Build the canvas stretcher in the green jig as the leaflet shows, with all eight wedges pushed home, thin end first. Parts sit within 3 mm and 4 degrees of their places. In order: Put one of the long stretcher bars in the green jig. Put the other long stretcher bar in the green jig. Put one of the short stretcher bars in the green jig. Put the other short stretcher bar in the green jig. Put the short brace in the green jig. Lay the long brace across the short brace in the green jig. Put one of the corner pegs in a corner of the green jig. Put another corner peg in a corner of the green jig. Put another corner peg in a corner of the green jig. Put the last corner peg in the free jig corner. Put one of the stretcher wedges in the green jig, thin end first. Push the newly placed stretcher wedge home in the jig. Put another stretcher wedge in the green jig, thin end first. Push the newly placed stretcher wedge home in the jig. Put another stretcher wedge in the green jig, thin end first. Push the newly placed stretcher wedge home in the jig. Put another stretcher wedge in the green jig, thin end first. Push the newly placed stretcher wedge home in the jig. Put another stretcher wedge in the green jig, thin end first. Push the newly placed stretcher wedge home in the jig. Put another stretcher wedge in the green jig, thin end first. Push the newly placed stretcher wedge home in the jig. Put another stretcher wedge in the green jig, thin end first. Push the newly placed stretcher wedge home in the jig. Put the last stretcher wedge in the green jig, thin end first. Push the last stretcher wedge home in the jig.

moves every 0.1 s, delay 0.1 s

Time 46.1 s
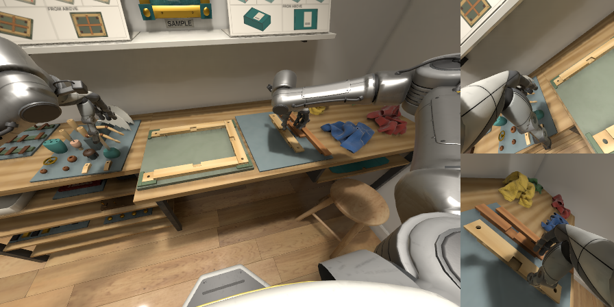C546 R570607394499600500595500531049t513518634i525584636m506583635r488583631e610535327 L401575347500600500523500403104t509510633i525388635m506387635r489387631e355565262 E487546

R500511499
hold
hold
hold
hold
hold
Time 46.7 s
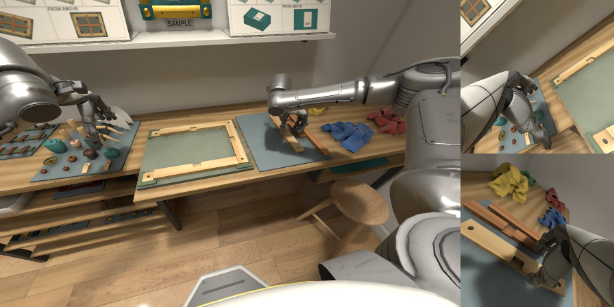C546 R570611394500600500597500523049t513518634i525584636m506583635r488583631e608537329 L401575347500600500523500403104t509510633i525388635m506387635r489387631e355565262 E487546

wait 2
R499505498t500501500i500499500r500499500
R499511498t500508499i499495499m500498499
R500515499t500501500i500498500m500499500
R500515499t500505500i500497500m500498500
R500511499t500498500i500501500m500500501
R500507499t500498500i500501500
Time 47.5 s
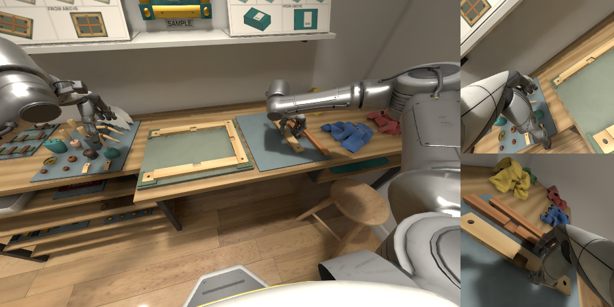C546 R569617394500600500597500523043t514522634i525580635m506582635r488583631e607540330 L401575347500600500523500403104t509510633i525388635m506387635r489387631e355565262 E487546

hold
hold
hold
Rt500503500i500497500m500496499r500496500
Rt501504500i500495500m500494499r500495500
Rm500495500r500495500
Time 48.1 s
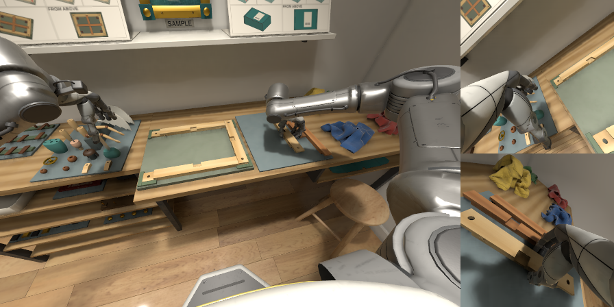C546 R569618394501600500597499523044t514521634i525581635m506581635r488582631e607541330 L401575347500600500523500403104t509510633i525388635m506387635r489387631e355565262 E487546

Rt500503500i500495500m500496500r500495500
R500499499t500499500i500500501m501500500r500495500
Rt501516497i499492498m500496499r500496500
Rt503534490i498483495m500492497r500495499
Rt505544482i498476491m499487495r500492498
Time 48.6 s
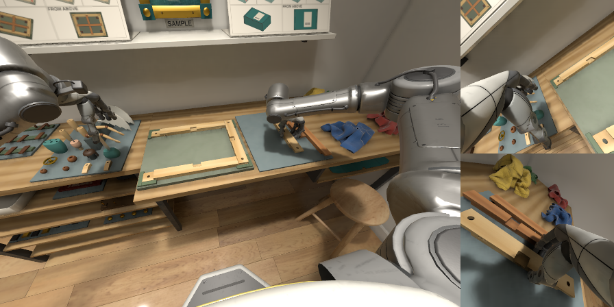C546 R569619394500600500597500523037t514523634i525576636m507576635r488575632e607541330 L401575347500600500523500403104t509510633i525388635m506387635r489387631e355565262 E487546

R500497499t505543483
R500493499t505544482i498474491m500485495
R500486499t505543482r500491498
R500479499t505544481
R490475497500494500500t505544481m499486495e497487500
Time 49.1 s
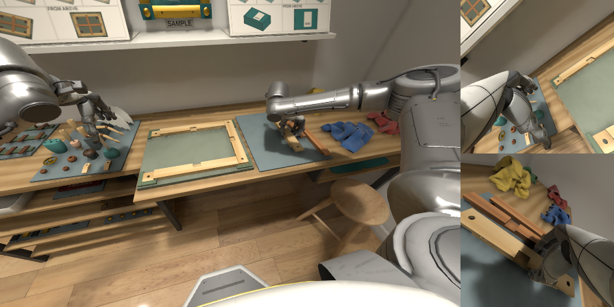C546 R569616394500600500597500523034t514525634i525575635m507575635r488574632e608540330 L401575347500600500523500403104t509510633i525388635m506387635r489387631e355565261 E487546

R473477495500485499500t505544481e492487503
R456483493500476499500t505544481e489493506
R444491491500469499500t505544481e485498509
R439497490500465499500t505544481e481500511
R438499490501464499500t505544481e481501511
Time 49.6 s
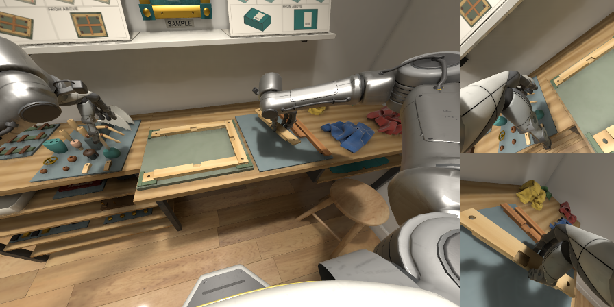C546 R553607391502600500585499552034t514525634i525575635m506575635r488574632e604535331 L401575347500600500523500403104t509510633i525388635m506387635r489387631e355565262 E487546

R437499489501464500500t504544481e480503511
R437500489501464500500t504544481r501491497e479503511
R438500489501464500500t504544481e480503510
R438499490501464501500t504544481e478505510
R437499490501464501500t504544481r500492498e478506510
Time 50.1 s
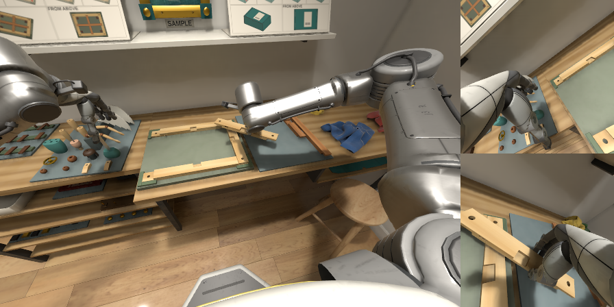C546 R520607386503600503536496593034t514525634i525575635m506575635r489574631e594535337 L401575347500600500523500403104t509510633i525388635m506387635r489387631e355565262 E487546

R437499489501464501500t504544481e478504509
R438499489501464501500t504544481e476506509
R438499490501464501500t504544481e477505508
R438498490501464502500t504544481e474505508
R439499490501464502500t504544481e471506508
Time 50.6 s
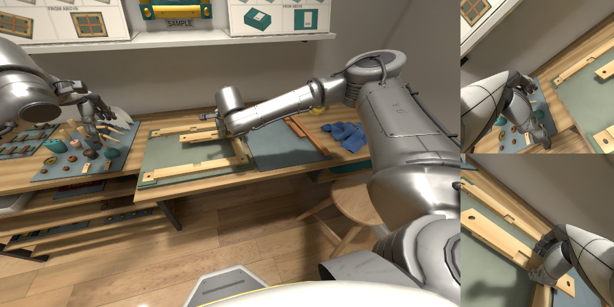C546 R488607381501600505472495596034t514525634i525575635m506575635r489574631e581537342 L401575347500600500523500403104t509510633i525388635m506387635r489387631e355565262 E487546

R438498491501464502500t504544481e469502507
R438499491501464502500t504544481e465501506
R438499491501464503500t504544481e458500505
R438497491501465503500t504544481e454492502
R441499491501466502500t504544481
